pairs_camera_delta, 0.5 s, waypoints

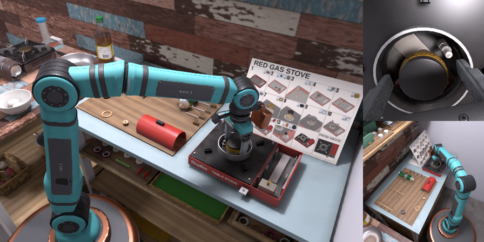R 195 83 1081, 0 77 63, -44 -57 70, 89. Camera 830, 0 -77 -64

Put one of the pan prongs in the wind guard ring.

position x=-35 y=-68 z=+9 rotation rx=+0.0 ry=+12.4 rz=+9.8 grip=+3
